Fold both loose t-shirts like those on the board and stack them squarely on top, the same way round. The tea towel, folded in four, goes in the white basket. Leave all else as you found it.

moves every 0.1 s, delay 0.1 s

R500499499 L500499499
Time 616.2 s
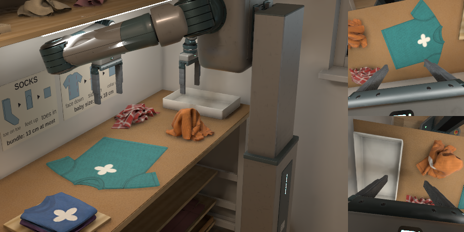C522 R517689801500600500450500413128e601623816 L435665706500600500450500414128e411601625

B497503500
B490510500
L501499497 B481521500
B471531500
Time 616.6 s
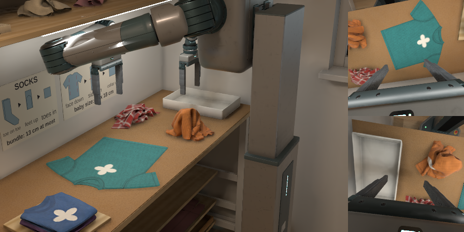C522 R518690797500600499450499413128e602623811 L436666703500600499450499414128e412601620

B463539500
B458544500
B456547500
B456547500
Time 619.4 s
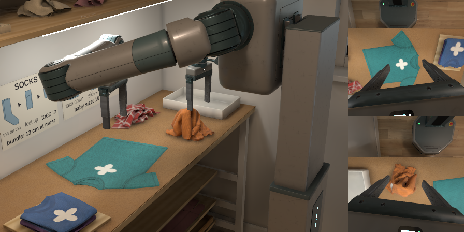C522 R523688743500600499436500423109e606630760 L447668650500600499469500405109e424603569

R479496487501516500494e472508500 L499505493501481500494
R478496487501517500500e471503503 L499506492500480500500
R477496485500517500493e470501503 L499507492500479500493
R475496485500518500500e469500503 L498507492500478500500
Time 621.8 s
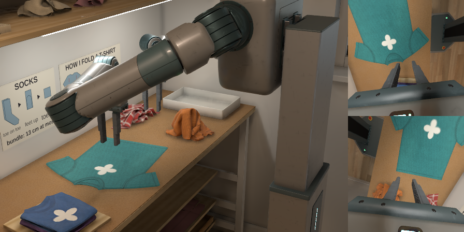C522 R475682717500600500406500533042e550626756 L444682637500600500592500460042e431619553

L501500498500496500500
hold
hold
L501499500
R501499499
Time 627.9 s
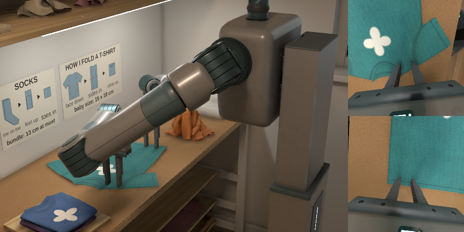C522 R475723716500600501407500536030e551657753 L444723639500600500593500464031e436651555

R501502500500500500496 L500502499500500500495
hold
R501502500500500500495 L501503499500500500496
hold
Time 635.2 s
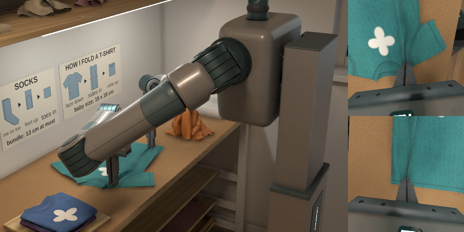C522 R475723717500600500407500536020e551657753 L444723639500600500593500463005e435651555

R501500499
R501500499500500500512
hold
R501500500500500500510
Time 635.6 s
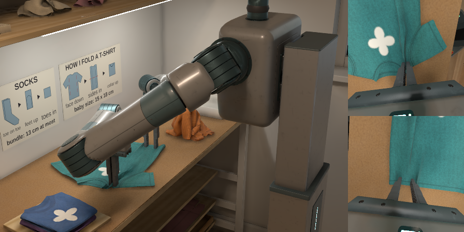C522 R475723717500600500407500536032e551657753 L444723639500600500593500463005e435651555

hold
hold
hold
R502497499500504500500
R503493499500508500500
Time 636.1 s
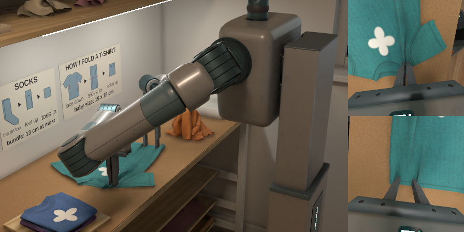C522 R475722717500600500407500537041e552657753 L444723639500600500593500463005e435651555

R503489498500512500500
R503487498500514500500
R503489497500515500500
R504492497500516500500
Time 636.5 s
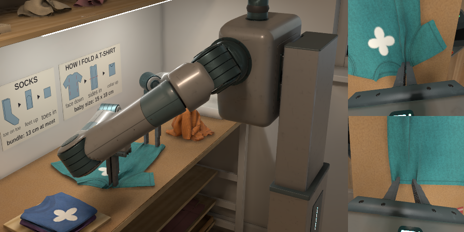C522 R476719716500600500414500551042e552657753 L444723639500600500593500463005e435651555

R504495497500518500500
R505497497500519500500
R505499497500521500500
R505499497500521500500
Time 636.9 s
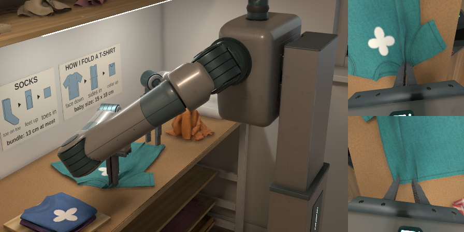C522 R477718715500600500425500566042e553658752 L444723639500600500593500463005e435651555

R505500496500522500500
R506499496500522500500
R506499496500523500500e503504498
R507499495500523500500e503500501
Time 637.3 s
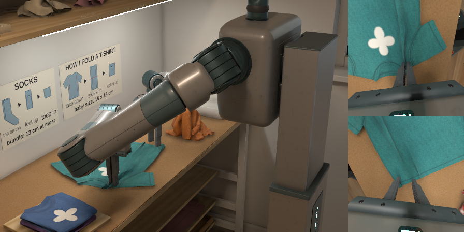C522 R478718714500600500444500583042e554661751 L444723639500600500593500463005e435651555

R506499495500524500500e502500501
R507499495500523500500e503503499
R507500495500523500500e503501500
R507500495500523500500e502498503
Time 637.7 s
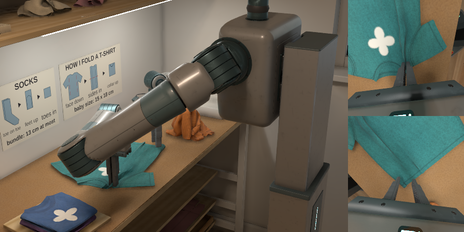C522 R481718712500600500473500596042e556662750 L444723639500600500593500463005e435651555

R506499495500523500500e502498502
R507499495500522500500e502502499
R507499495500521500500e502501500
R507499494500520500500e501498503
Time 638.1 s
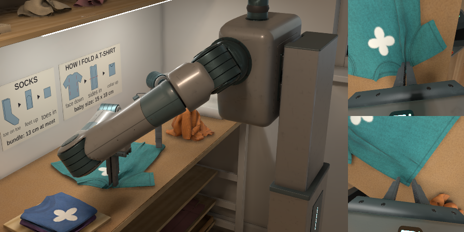C522 R483718711500600500496500600042e557662751 L444723639500600500593500463005e436651555

R506499495500519500500e501498502
R506499494500518500500e502501499
R506500495500517500500e502504497
R506500495500516500500e501501500
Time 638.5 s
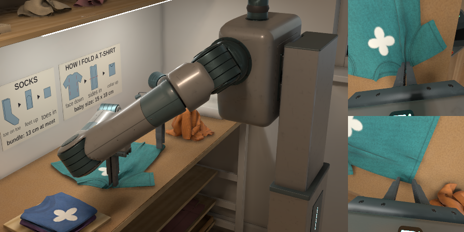C522 R485718709500600500521500598042e558662751 L444723639500600500593500463005e436651555

R505499496500514500500e500497503
R505499496500512500500e499495504
hold
R502499498500504500500
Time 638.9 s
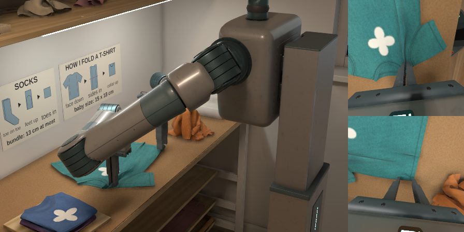C522 R486718708500600500535500594042e558661752 L444723639500600500593500463005e435651555

hold
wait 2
R500503500
R499507500
R499510500
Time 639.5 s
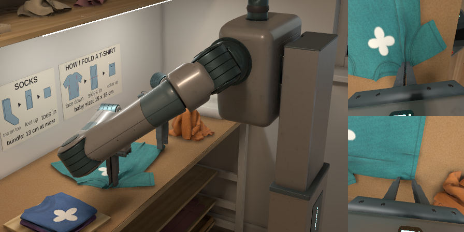C522 R486718708500600500537500593042e558661752 L444723639500600500593500463005e435651555

R499510500
hold
R500503499
hold
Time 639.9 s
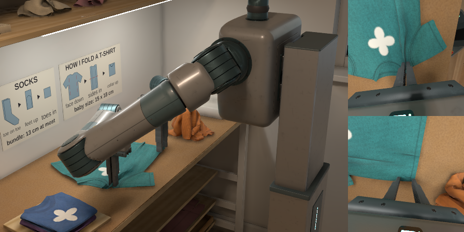C522 R486721708500600500536500593042e558662751 L444723639500600500593500463005e435651555

hold
hold
R500500500
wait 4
R501501500
hold
R501502500
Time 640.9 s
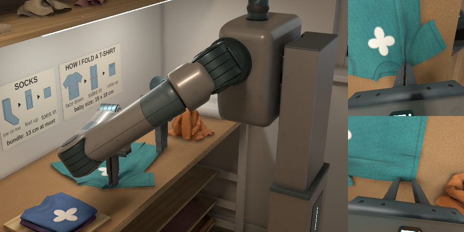C522 R486722708500600500536500593042e559662751 L444723639500600500593500463005e435651555

hold
hold
R500501500
hold
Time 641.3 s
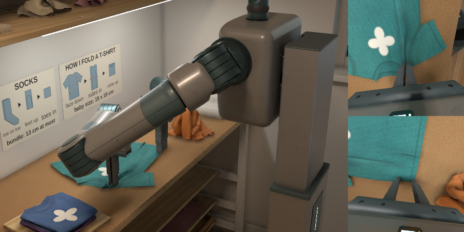C522 R486722708500600500536500593042e559662751 L444723639500600500593500463005e435651555

R500501500500500500496
R501501499
hold
R501502499
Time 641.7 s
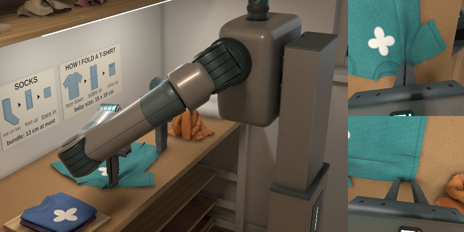C522 R486723708500600500537500593038e559662751 L444723639500600500593500463005e435651555

R501502499500500500496
hold
R501501499500500500495
hold
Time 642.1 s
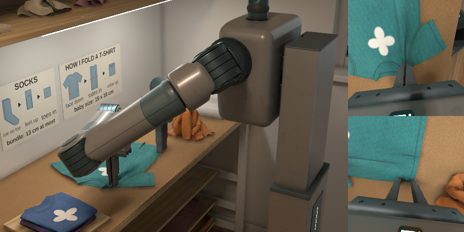C522 R486723708500600500537500593030e559663751 L444723639500600500593500463005e435651555

R501502499500500500496
hold
R500501499500500500496
hold
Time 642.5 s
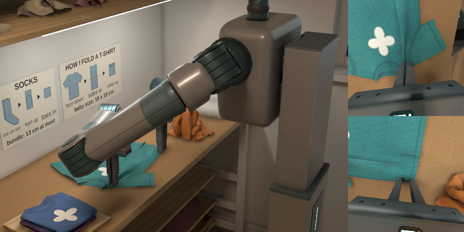C522 R486723708500600501537500593024e559663751 L444723639500600500593500463005e435651555

R500502499499500500495
hold
R501502500500500500496
hold
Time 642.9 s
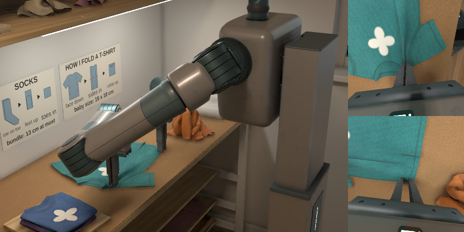C522 R486723708499600500537500593016e559663751 L444723639500600500593500463005e435651555

R501501499500500500496
hold
R501502499500500500493
R501502500500499500493
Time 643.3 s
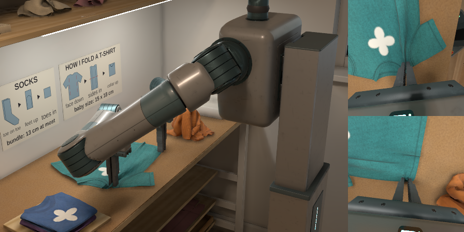C522 R485723708499600500537500593004e559663751 L444723639500600500593500463005e435651555

hold
hold
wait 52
R502495499 L502496498
R503487498 L503489497
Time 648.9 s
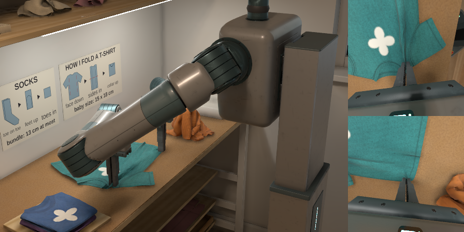C522 R486723708499600500536500593003e559663751 L444723639500600500593500463004e435651555

R504479498 L505482497
R504474497 L506476496
R505471497e493484509 L507473496
R506470497e490477513 L508471495
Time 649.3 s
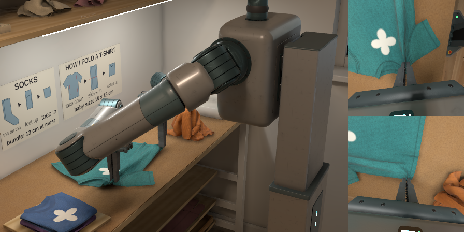C522 R486716707499600500536500593003e558661752 L446717639500600500593500463004e435650554

R507468496e489470517 L509469495
R508466495e488468518 L510468494500500500500
R509464494499501499500e488464519 L510466494
R510463494499502499500e488465517 L512466493500501500500
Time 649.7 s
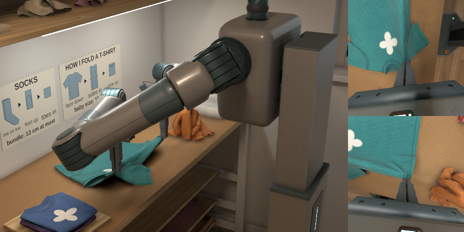C522 R489705706499600500536500593003e555652757 L448707637500600500593500463004e433646554

R512463493500504499500e489462517 L513465493500503500500
R514462492500504499500e490465514 L515465492500504500500e490478502
R516462491500505499500e490462514 L517465491500504500500e487471502
R517462490500505499500e491464512 L517465490499504500500e486470503
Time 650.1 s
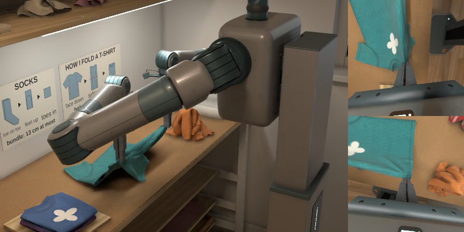C522 R493691704500600500540500592003e551637764 L453694634499600501592501460004e429638554

R518462489500505500500e491460512 L518465489499505500500e486466503
R519461489500505499500e492463510 L519464489499505499500e487467504
R519461489499505499500e492464508 L519464489500505499500e490470504
R519461489499505499500e492462507 L519464489500505499500e491469504
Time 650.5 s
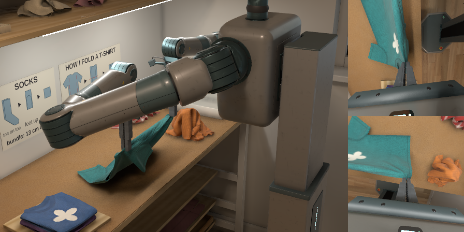C522 R499678700500600500546500589003e548624768 L459682631499600500589501455004e425627555

R518462489500505499500e492463506 L518465490500505500500e490465505
R517462490500504499500 L517465490499504500500e491465507
R516463490500503499500 L517466491e492471506
R515463491e494468502 L515465492e494475507
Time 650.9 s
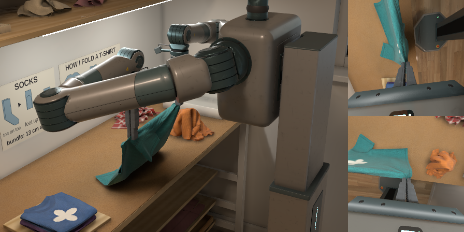C522 R505666697500600500550500586003e545612769 L465670628499600500587501451004e422616557

R514464492e495461503 L514466492e495470506
R513465492e497462503 L513467492e494463503
R512467493e497469501 L513469492e496465504
R511469493e498476500 L512471493e497471503
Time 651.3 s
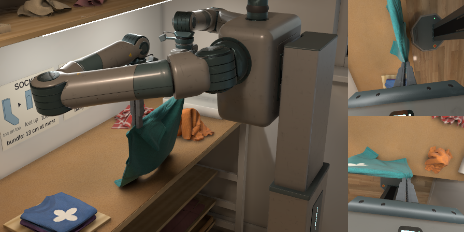C522 R509654694500600500551500586003e543600770 L469659625499600500587501451004e420604558

R510471494e498478500 L511473494e498479503
R510473494 L509474496
R508476495 L508476496
R507479495 L507480497
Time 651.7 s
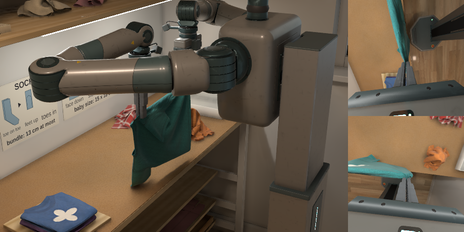C522 R512644692500600500551500586003e542592770 L472650624500600500587500451004e419597560

R505486497 L505487498
L503493499
hold
hold
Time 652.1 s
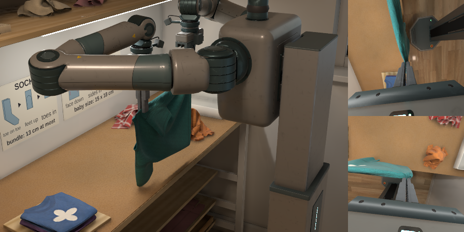C522 R513641692501600500551500586003e542589769 L473647623500600500587500450004e419594561

hold
hold
hold
hold
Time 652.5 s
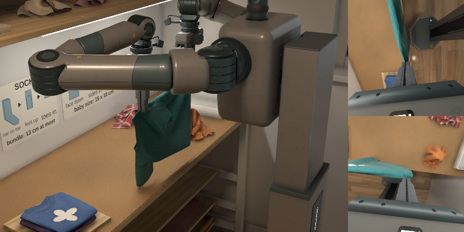C522 R513641692501600500551500586003e542589769 L473647623500600500587500450004e419594561

hold
hold
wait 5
R496502502501500502500 L496500502501500501500
R490505505502500504500 L491500504502501503500
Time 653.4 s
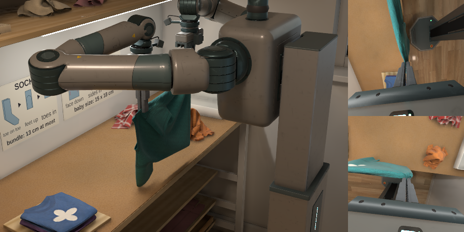C522 R513641692500600500551500586003e542589769 L473647624500600500587500450004e419594561

R485508509503500505500 L486501508503501505500
R482510510503500506500 L483502510503501506500
R481511512503500506500 L481504511504500506500
R480512512504500507500 L479505512504500506500
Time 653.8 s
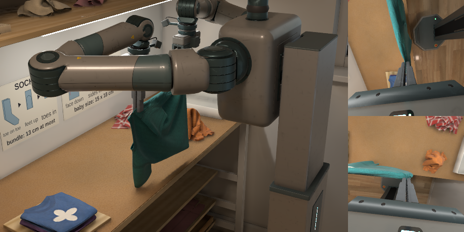C522 R507645695494600503551500586003e543593770 L468647627494600504586507450004e419596560

R479514513505500507500e501508500 L478506512504500507500e500505495
R478515513505499508500e502512502 L477507513504500508500e500505496
R477516514505499509500 L477508513505500508500
R476517514504500509500 L476509514505500508500
